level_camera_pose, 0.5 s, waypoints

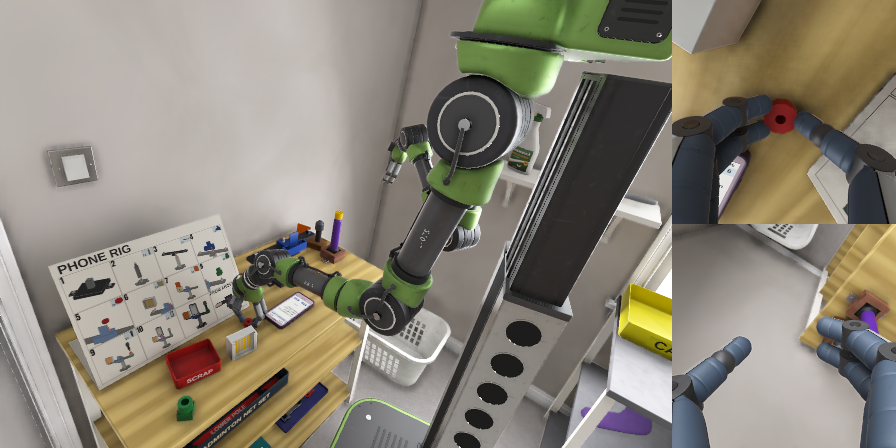R 258 436 1275, -18 93 33, -15 31 -94, 53, tips 0 -36 145, 12 34 146, -12 34 146. L -161 756 769, 0 100 0, -96 0 28, 18, tips 0 17 145, 12 -18 146, -12 -18 146. Base. Camera 776, 6 47 88, 99 -13 0
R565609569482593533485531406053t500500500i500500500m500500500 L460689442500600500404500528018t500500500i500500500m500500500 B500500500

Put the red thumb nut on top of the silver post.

R564609569482593533485531406053 L460683442500600500404500528003t500489496i500509498m500510497
